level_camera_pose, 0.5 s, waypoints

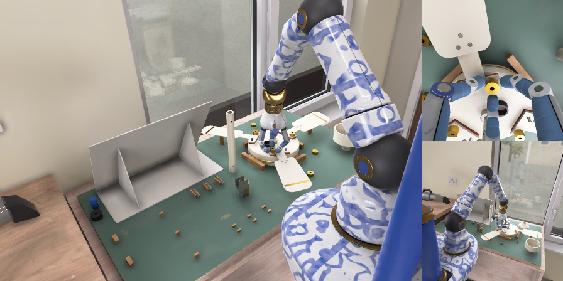R 173 631 960, 0 100 0, -81 0 58, 27, tips 0 -22 146, 19 11 147, -18 11 147. Base. Camera 733, -4 52 85, 100 8 0
R543658490500600500419500558027t500500500i500500500m500500500 B500500500

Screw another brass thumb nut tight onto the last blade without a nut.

R543658490500600500412500453026t500500501
